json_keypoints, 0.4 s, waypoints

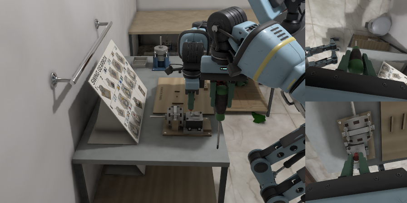R 488 59 116, 1 0 -100, -5 -100 0, 15. L 440 349 299, -1 0 -100, 99 -16 -1, 31. Base. Camera 596 1053 721, 3 -86 -51, -100 -2 -3
{"right": {"points": [487.8, 59.1, 236.1, 489.4, 76.9, 116.1, 487.4, 41.6, 116.0]}, "left": {"points": [441.4, 348.7, 419.0, 465.0, 345.0, 298.7, 414.6, 353.1, 299.3]}, "base": [0.0, 0.0, 0.000]}

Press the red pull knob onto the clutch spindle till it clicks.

{"right": {"points": [487.6, 57.5, 229.0, 488.9, 67.8, 109.0, 487.9, 47.3, 109.0]}, "left": {"points": [441.2, 348.7, 419.2, 449.5, 347.4, 299.1, 429.8, 350.6, 299.4]}, "base": [0.2, 0.0, 0.000]}
